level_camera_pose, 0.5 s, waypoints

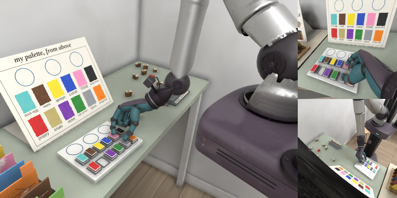R -61 454 553, -32 78 -53, -80 7 59, 19, tips 16 22 124, 18 67 124, 6 43 74, -10 40 66, -21 39 59. Base. Camera 496, 3 50 86, 100 -6 0
R485613388468578447420507559019t500500500i500500500m500500500r500500500l500500500 B500500500

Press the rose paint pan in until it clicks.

R484613388469578447420508559026t499500500i491515502l500500499
